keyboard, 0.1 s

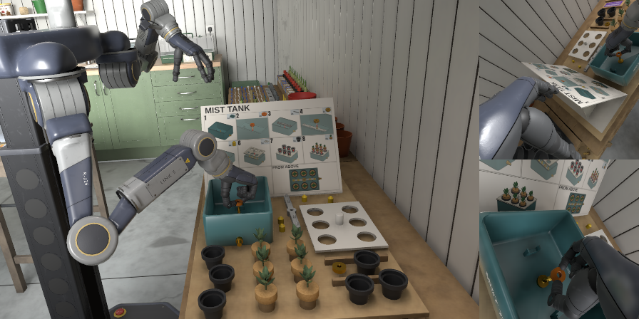R -32 491 910, 0 100 0, 81 0 59, 9, tips 17 30 106, 18 63 108, 6 45 65, -10 43 57, -21 42 52. L -167 198 1230, 0 100 0, -92 0 40, 96, tips 15 12 123, 21 -106 124, 4 -106 125, -13 -107 122, -28 -104 102. Base. Camera 560, -2 37 93, 100 6 0

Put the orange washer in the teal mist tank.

R> a1 f8 w1 x4
